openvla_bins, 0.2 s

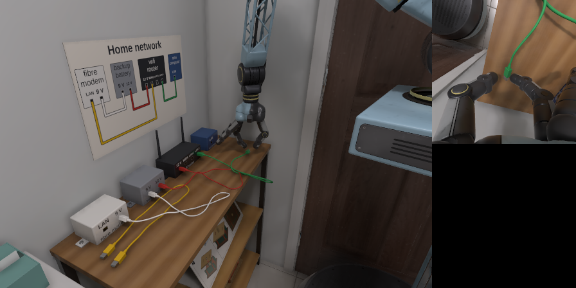R 139 -3 1010, 5 91 42, -98 -5 21, 23, tips 0 -24 176, 30 125 157, 0 22 179, -30 125 157. Camera 483, -2 -90 -43

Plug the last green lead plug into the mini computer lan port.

160 130 123 126 142 127 38 128 128 128 128 128 128 128 128 128 128 128 128
